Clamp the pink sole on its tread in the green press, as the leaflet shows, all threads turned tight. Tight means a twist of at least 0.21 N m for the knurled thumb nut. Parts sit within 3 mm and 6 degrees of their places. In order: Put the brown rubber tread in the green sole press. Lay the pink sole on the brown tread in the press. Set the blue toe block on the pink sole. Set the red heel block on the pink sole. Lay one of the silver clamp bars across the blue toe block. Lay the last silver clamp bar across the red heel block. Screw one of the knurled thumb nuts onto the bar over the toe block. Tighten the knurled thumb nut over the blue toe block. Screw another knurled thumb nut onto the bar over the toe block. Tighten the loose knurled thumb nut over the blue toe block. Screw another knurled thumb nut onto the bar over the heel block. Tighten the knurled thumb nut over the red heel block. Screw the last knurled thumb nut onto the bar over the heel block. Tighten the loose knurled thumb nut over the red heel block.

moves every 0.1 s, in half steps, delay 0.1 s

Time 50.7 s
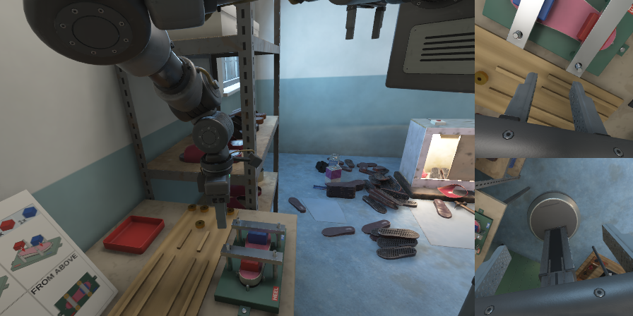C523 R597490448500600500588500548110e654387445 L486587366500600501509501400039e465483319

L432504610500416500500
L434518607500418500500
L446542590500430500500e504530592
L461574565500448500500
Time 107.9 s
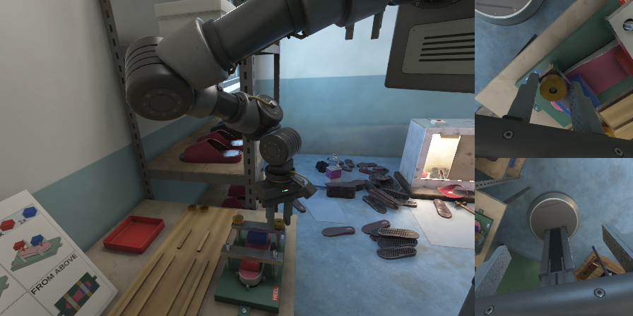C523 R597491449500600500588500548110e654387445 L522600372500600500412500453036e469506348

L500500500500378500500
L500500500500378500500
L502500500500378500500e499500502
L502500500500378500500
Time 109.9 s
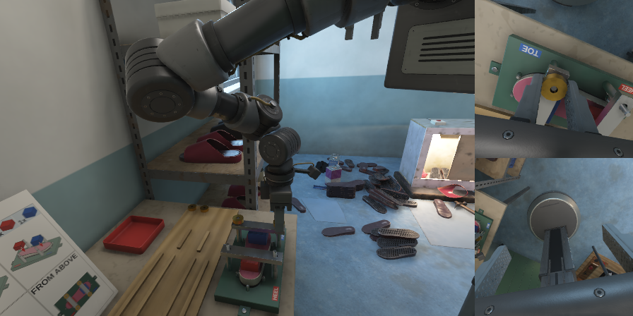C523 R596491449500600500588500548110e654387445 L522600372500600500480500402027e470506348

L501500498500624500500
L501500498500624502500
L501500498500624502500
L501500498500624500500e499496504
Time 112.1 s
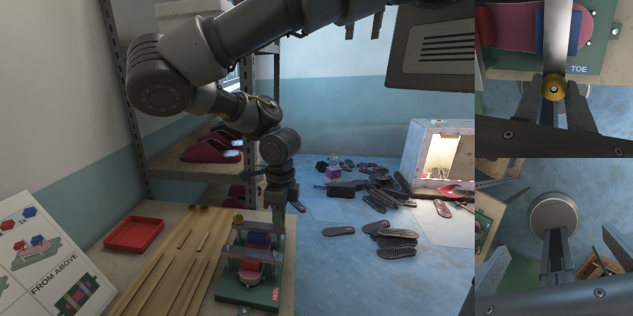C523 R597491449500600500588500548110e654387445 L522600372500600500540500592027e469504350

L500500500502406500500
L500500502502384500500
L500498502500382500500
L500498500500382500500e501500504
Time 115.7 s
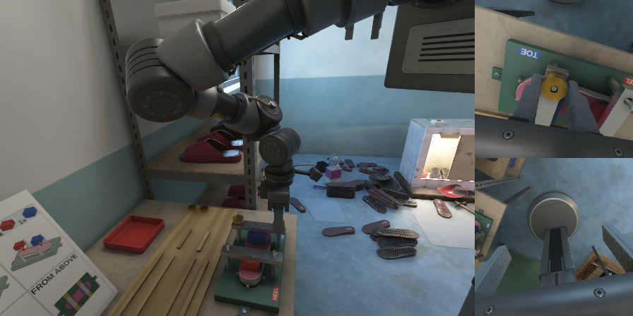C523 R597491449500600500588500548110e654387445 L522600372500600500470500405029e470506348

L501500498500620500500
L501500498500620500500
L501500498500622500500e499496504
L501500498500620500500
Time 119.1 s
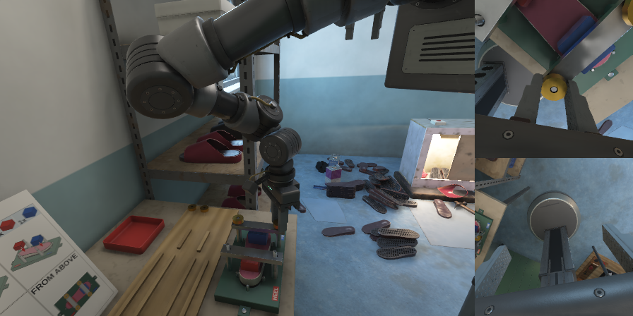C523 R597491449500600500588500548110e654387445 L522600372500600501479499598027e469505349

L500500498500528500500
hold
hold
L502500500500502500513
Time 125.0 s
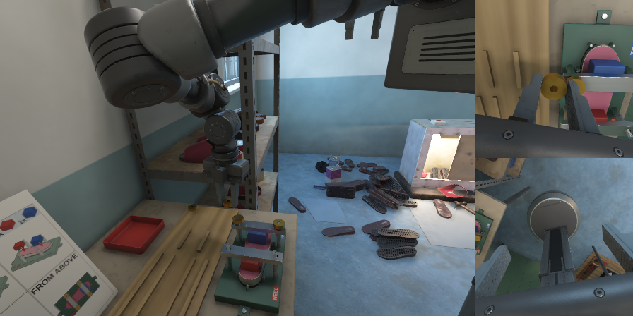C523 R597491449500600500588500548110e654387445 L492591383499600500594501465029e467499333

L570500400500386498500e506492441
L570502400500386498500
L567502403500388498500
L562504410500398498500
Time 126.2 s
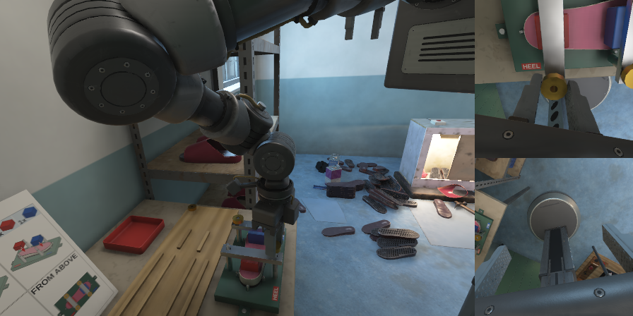C523 R597491449500600500588500548110e654387445 L516596348500600500552500585029e471498312

L503506503
L500510502
L500514500
L500514500
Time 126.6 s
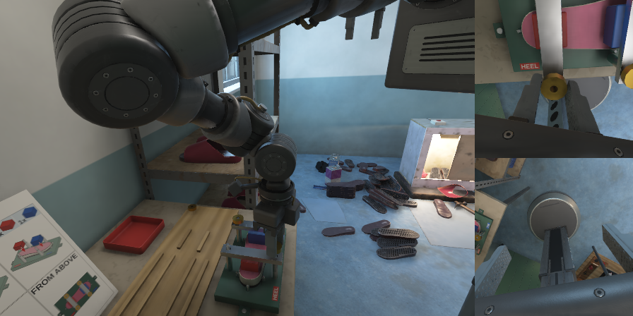C523 R597491449500600500588500548110e654387445 L516597348499600500552500585029e471499313

L500510500
hold
hold
hold
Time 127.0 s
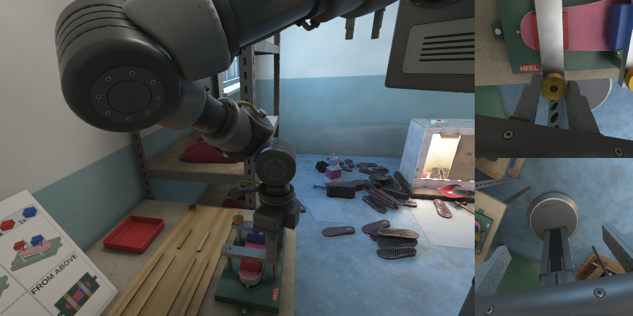C523 R597491448500600500588500548110e654387445 L516599348500600500552500585029e471500312

L500502500502548500500
L500502500500596500500
L500502500500620500500
L500502502500620500500
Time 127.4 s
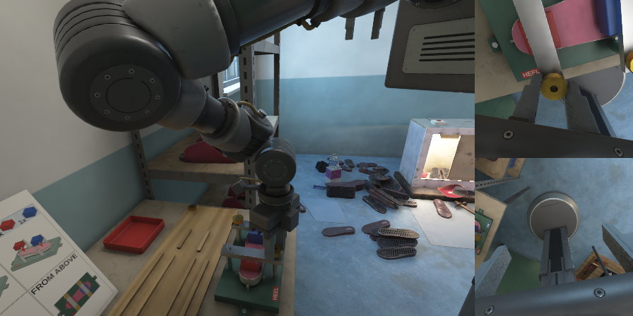C523 R597491449500600500588500548110e654387445 L516599348500600500577500563029e471500312

L500502502500622500500e499500504
L502502500500622500500
L502502500500622502500
L502502500500622502500
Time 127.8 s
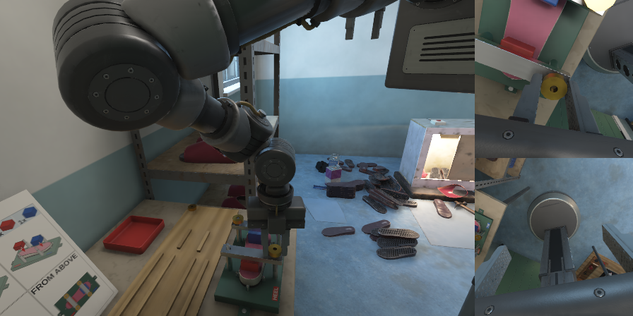C523 R597491448500600500588500548110e654387445 L516599348500600500598500482029e471500312

L502502501500622502500
L502502501500622502500
L502502500500624502500
L502502500500624502500e497498505
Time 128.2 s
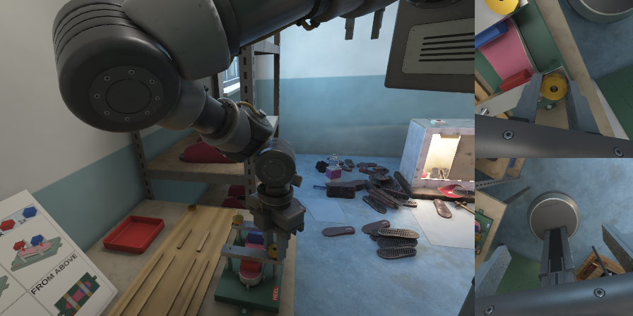C523 R597491449500600500588500548110e654387445 L516599348500600500549500413029e471500312

L502502500500622500500
L502502500500622500500
L502502500500622500500
L502502500500622500500
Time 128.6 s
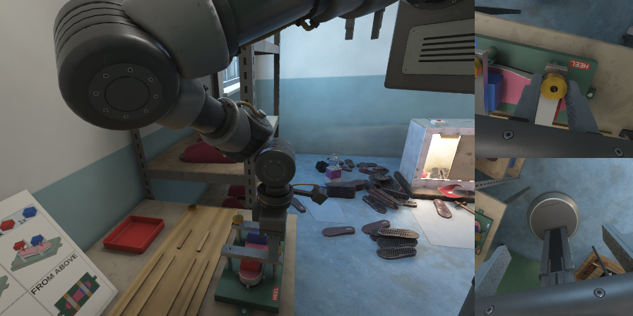C523 R597491449500600500588500548110e655387444 L516599348500600500463500407029e471499312

L502502500500622502500
L502502500500622502500
L502502500500622500500
L502502500498622500500
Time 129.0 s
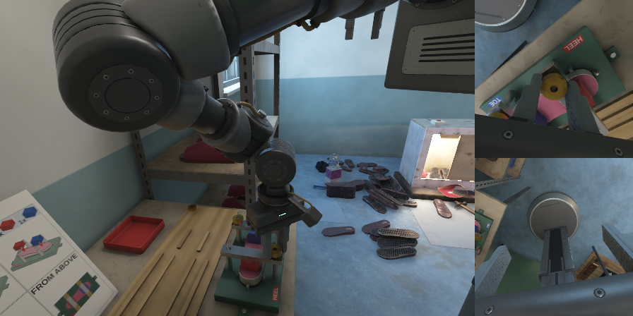C523 R597491449500600500588500548110e655387444 L516599348500600501405500468029e471500312

L500502500499622502500
L500502500500622502500e499498504
L500502500500622502500
L500502500500622502500
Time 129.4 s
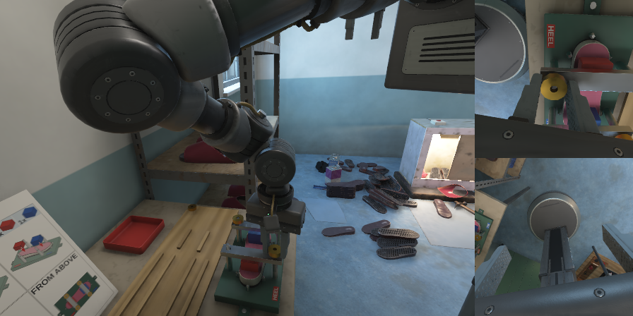C523 R597491449500600500588500548110e655387444 L516599348500600500415500553029e471500312

L500502500500622502500
L500502500500614502500
L500502500500574502500
L500500500500528500500
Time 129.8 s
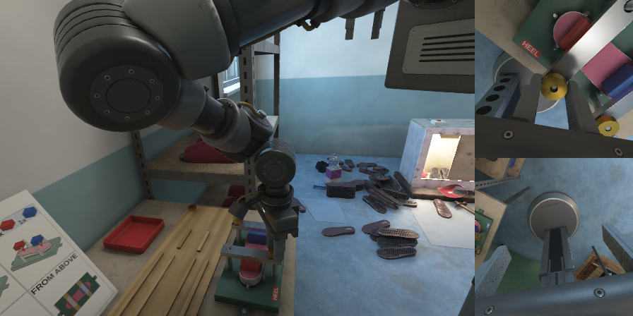C523 R597491449500600500588500548110e655387444 L516599348500600500486500599029e471500312

hold
hold
L500502500500498500510
L500502500500488500507
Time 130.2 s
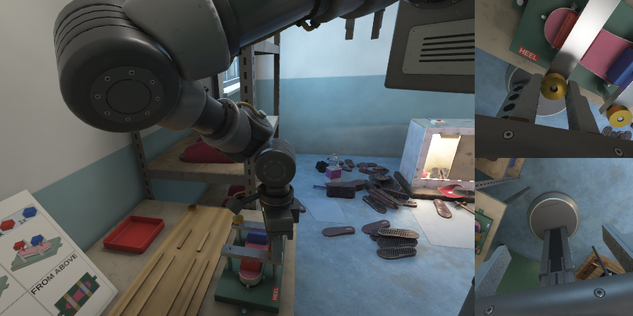C523 R597491449500600500588500548110e655387444 L516599348500600500498500600029e471500312

L500502500500448500500
L500500500500404500500
L500500500500382500500
L502500501502378500500
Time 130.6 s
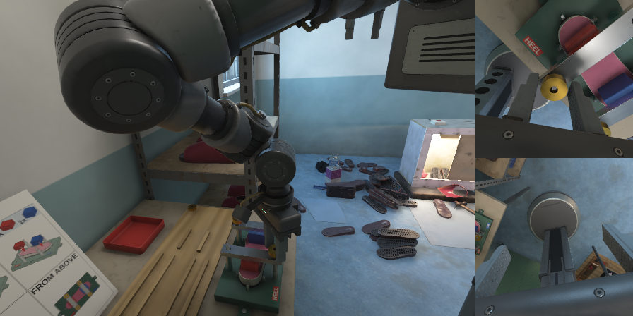C523 R597491449500600500588500548110e655387444 L516599348500600500453500588036e471500312

L502500500502376500500e500496502
L500498500500378500500
L498498500500378500500
L500500500500378498500
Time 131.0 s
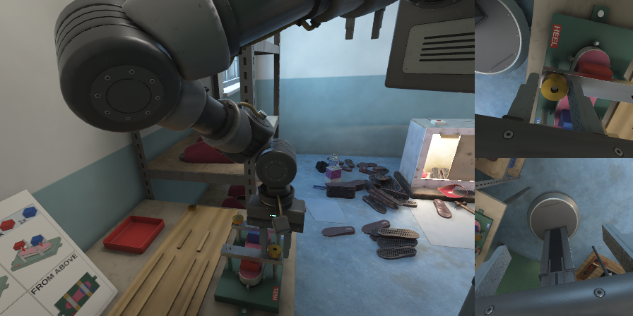C523 R597491449500600500588500548110e654387445 L516599348500600500402500518036e471500312

L500500500500376498500
L500500500500378500500
L502500500500376500500
L502500500500378500500
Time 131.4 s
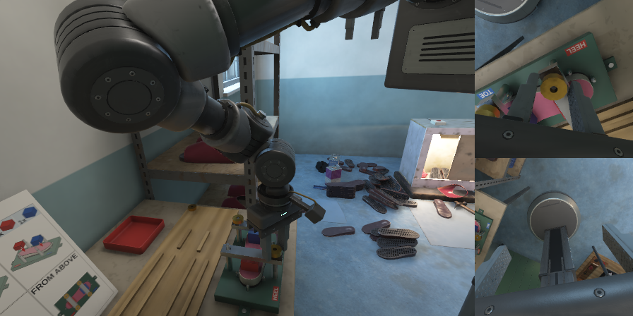C523 R597491449500600500588500548110e654387445 L516599348500600500424500435036e471500312

L500500500500378500500e497496505
L500500502500378500500
L499500502500378500500
L500500500500378500500
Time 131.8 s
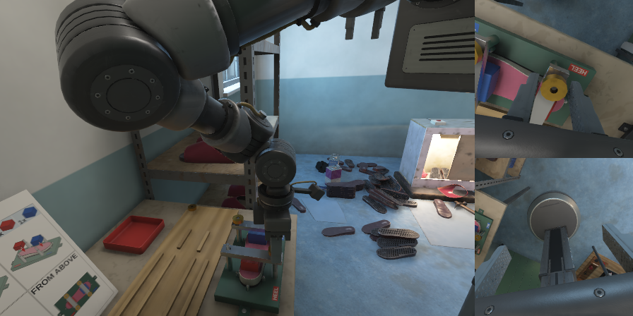C523 R597491449500600500588500548110e654387445 L516599348500600500504500400036e471500312

L500500498500378500500
L502500500502378500500
L500500500502376500500
L500498500500378498500
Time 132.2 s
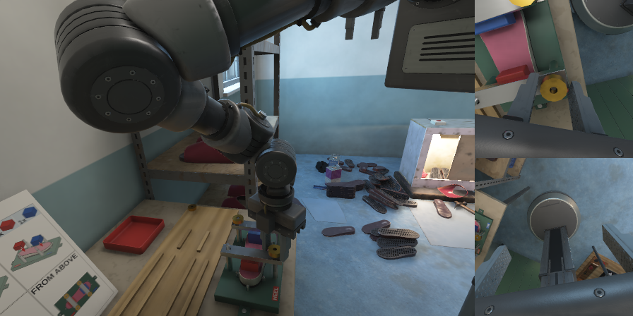C523 R597491449500600500588500548110e654387445 L516599348500600501580501440036e471500312

L500498500500378498500
L500500500500378500500e496498507
L500500500500376500500
L500500502500384500483
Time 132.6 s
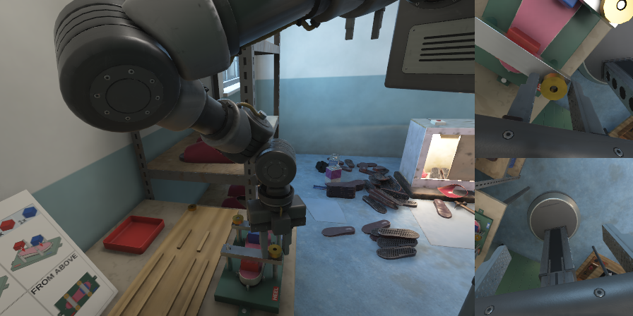C523 R597491449500600500588500548110e654387445 L516599348500600500597500524036e471500312

L502500500500424498500
L502500500500476500500
L502500500500542500500
L502500500500594500500
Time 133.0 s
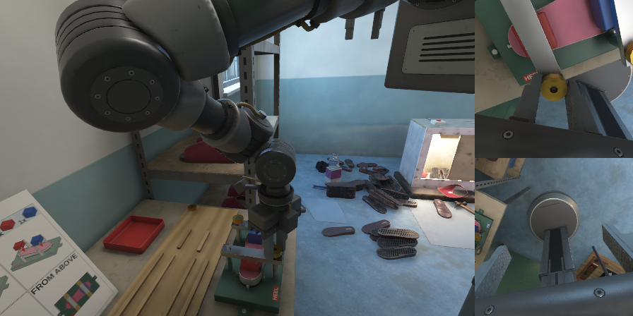C523 R597491449500600500588500548110e655387444 L516599348499600500580500560028e471500313

L502500500500620500500
L502500500500624500500
L502500500500624500500
L502500500500624500500
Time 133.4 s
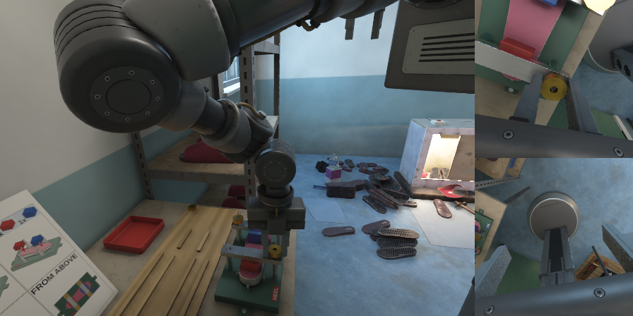C523 R597491449500600500588500548110e654387445 L516599348500600501598500480028e471500312

L502500500500624502500
L502500500500622502500e498498507
L502500500500624502500
L500500500500624502500
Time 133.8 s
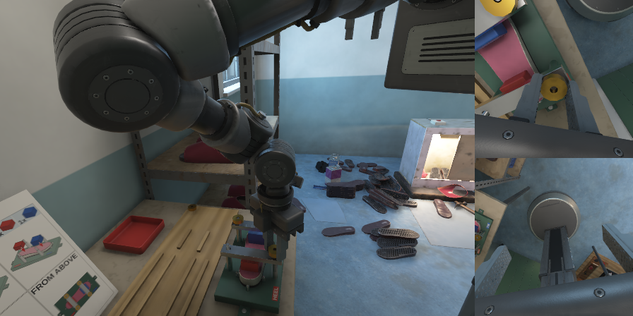C523 R597491449500600500588500548110e655387444 L516599348500600501546500411028e471500312

L500500500500624502500
L502500500500624502500
L502500500500622502500
L502500500500624500500
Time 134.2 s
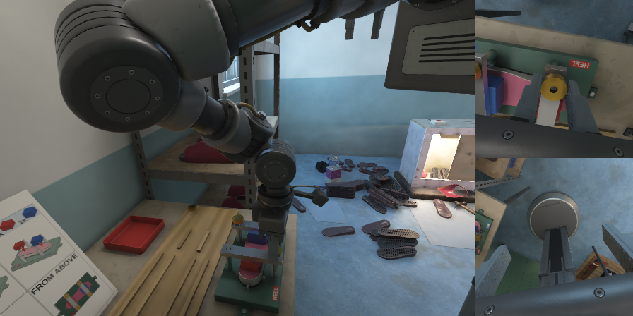C523 R597491449500600500588500548110e655387444 L516599348500600500459500409028e471500312

L502500500500624500500
L502500500500624500500
L502500500500624500500
L502500500500624502500e500496506
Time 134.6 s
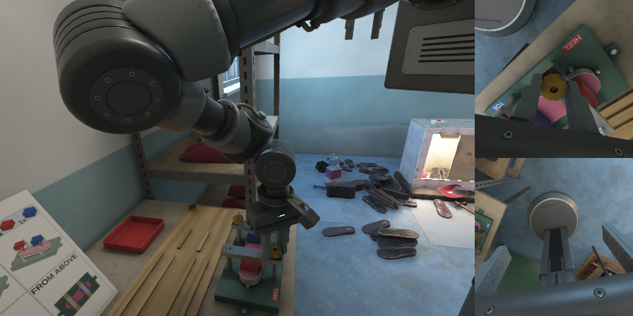C523 R597491449500600500588500548110e655387444 L516599348500600501403500475028e471500312

L502500500500622502500
L502500500498622500500
L502500500498624500500
L502500500500624502500
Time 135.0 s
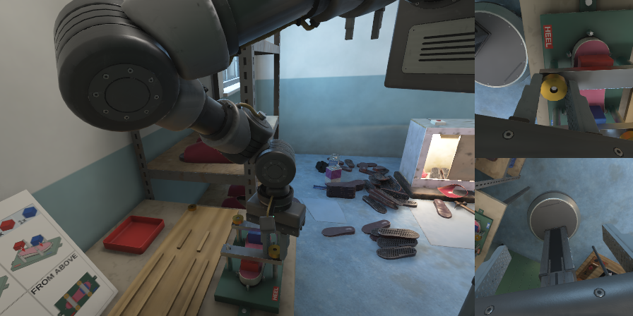C523 R597491449500600500588500548110e654387445 L516599348500600500420500560028e471500312

L502500500500624500500
L502500500500614500500
L502500500500574500500
hold
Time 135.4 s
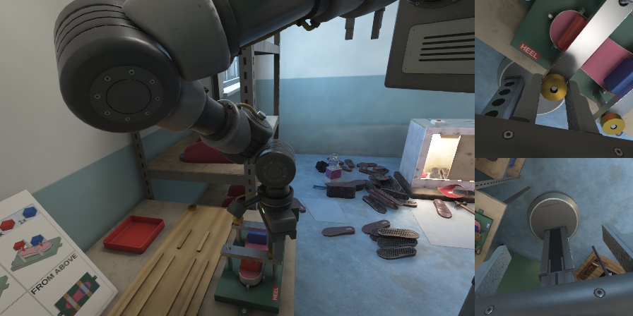C523 R597491449500600500588500548110e654387445 L516599348500600500491500600028e471500312

L502500500500506500500
hold
hold
L502500500500498500510
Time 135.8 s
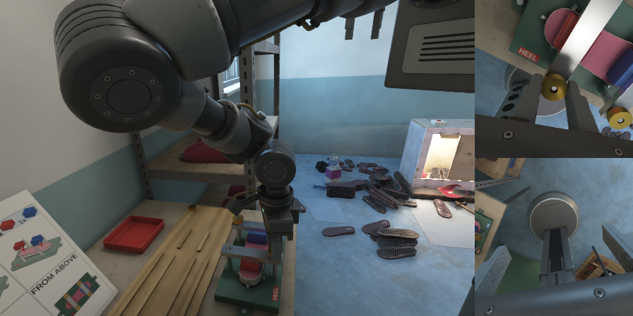C523 R597491449500600500588500548110e654387445 L516599348500600500497500600028e471500312

L502500500500488500508
L500500500500446500500
L500498502500404500500
L500498500500380500500
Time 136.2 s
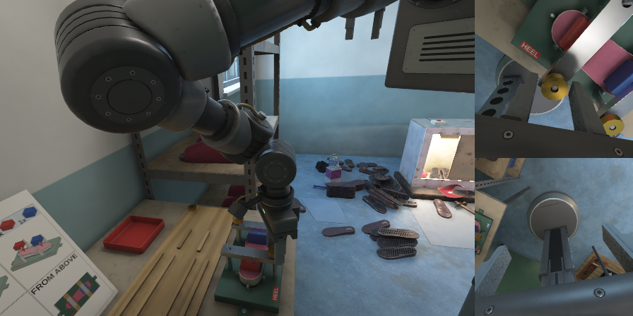C523 R597491449500600500588500548110e654387445 L516599348500600500471500596038e471500312

L500500500500378500500
L498500500500376500500e497496503
L500500502500376500500
L500500502500376500500
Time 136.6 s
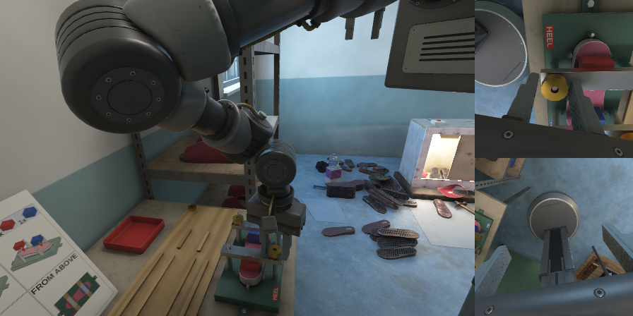C523 R597491449500600500588500548110e654387445 L516599348500600500408500539036e471500312

L500500500502376500500
L500500498502378500500
L500500498500376500500
L500500502500376500500
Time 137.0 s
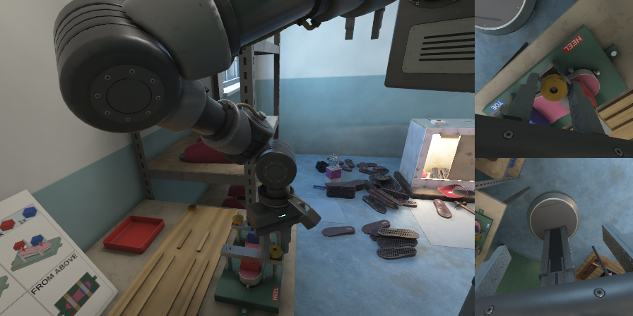C523 R597491449500600500588500548110e654387445 L516599348500600501412500452036e471500311

L500500502500376500500e496500507
L500500500500376498500
L500498500500378498500
L500498500500376500500
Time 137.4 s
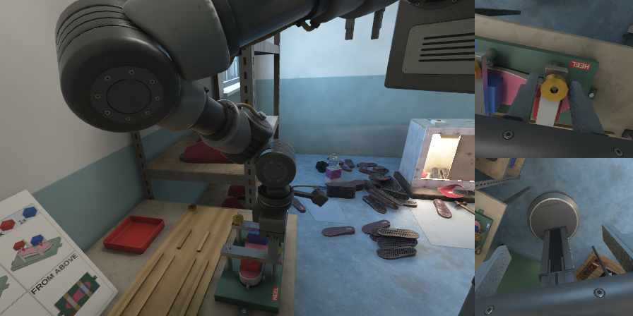C523 R597491449500600500588500548110e654387445 L516599348500600500483500401036e471500312

L502500500500378500500
L502500500500378500500
L500500500500378500500
L500500500500376500500
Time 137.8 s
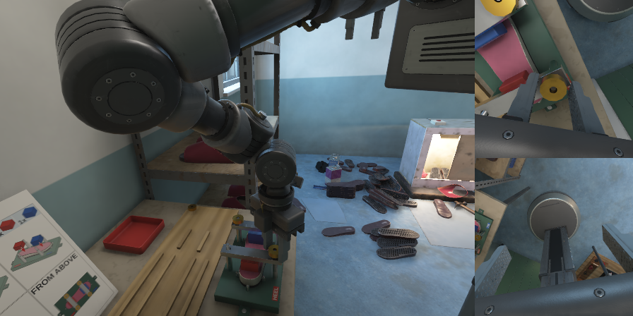C523 R597491449500600500588500548110e654387445 L516599348500600500566500425036e471500312

L500500500502378500500
L500500500502378500500e499494502
L500500500500376498500
L500500502500376498500
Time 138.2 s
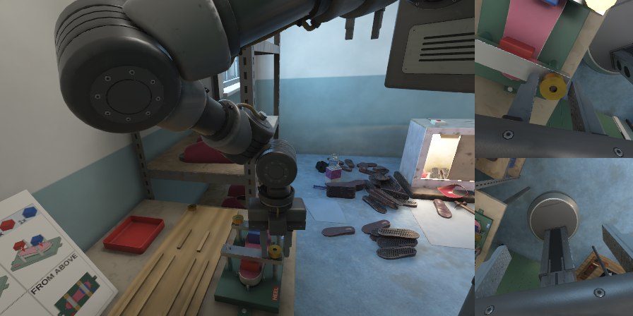C523 R597491449500600500588500548110e654387445 L516599348499600501600501504036e471500312

L500500500500384500483
L500500500500426500500
L500500500500478500500
L502500500500542500500
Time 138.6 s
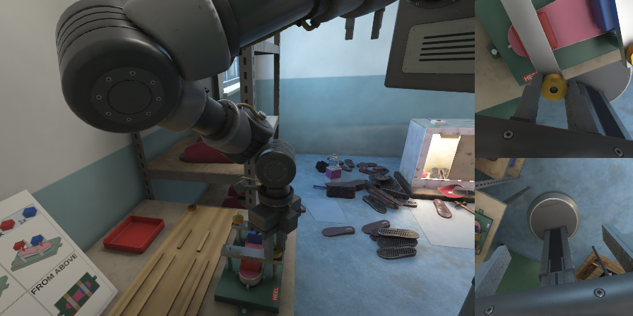C523 R597491449500600500588500548110e654387445 L516600348500600500576500565027e471500312

L502500500500594500500
L502500500500618500500
L502500500500624500490
L502500500500624500500
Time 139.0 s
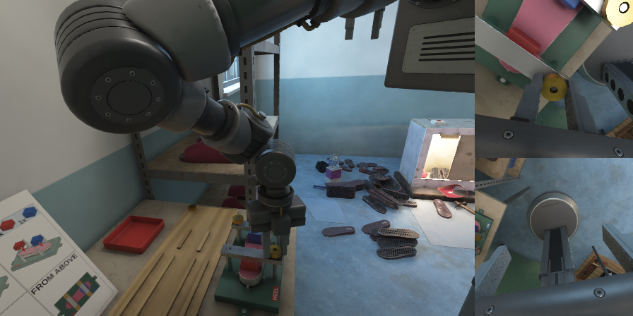C523 R597491449500600500588500548110e654387445 L516600348500600500600500505027e471500312

L502500500500624500500
L502500500500622502500e498498507
L500500500500624502500
L500500500500624502500
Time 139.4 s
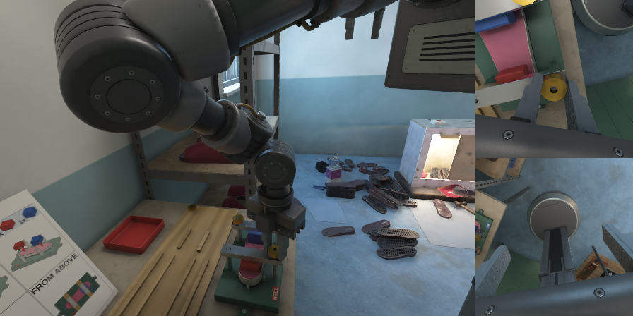C523 R597491449500600500588500548110e654387445 L516600348500600500566500425027e471500312

L500500500500624502500
L500500500500624502500
L500500500500622502500
L500500500500622502500
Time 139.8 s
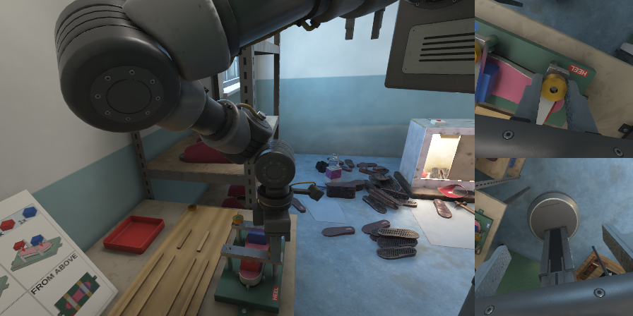C523 R597491449500600500588500548110e654387445 L516600348500600500482500402027e471500312

L500500500500624502500
L500500500500624502500
L500500500502624501500
L500500500502624501500e499494502
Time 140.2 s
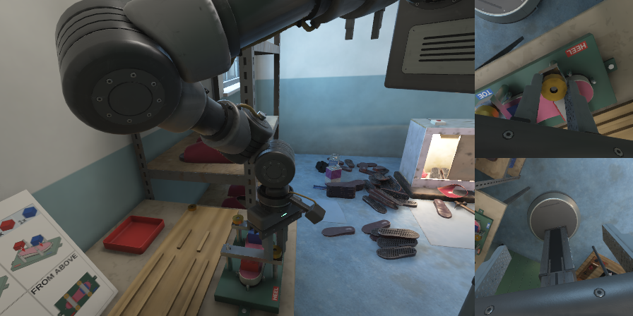C523 R597491449500600500588500548110e654387445 L516600348500600500412500452027e471500312

L500500500500624502500
L500500502500624502500
L502500501500622502500
L502500500500624502500
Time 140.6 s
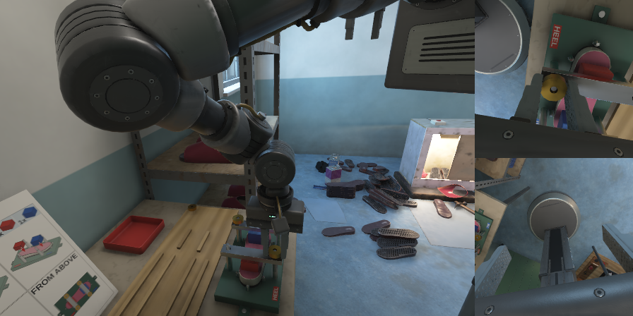C523 R597491449500600500588500548110e654387445 L516600348500600500408500539027e471500312

L502500500500624502500
L502500500500624502500
L502500500500614502500
L502500500500576502500
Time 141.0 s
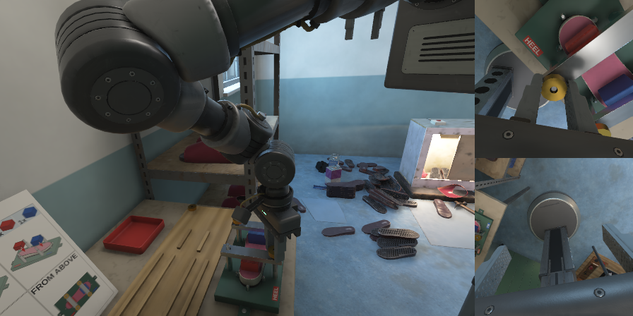C523 R597491449500600500588500548110e654387445 L516600348500600500472500596027e471500312

hold
hold
hold
L502498500500498500510
L502498500500488500509
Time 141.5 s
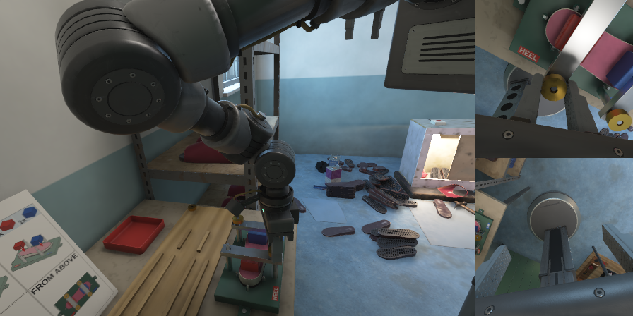C523 R596491449500600500588500548110e654387445 L516600348500600500494500600027e471500312

L502498500500448500500
L500500500500404500500
L500500500500382500500
L500500502502378500500e499496502
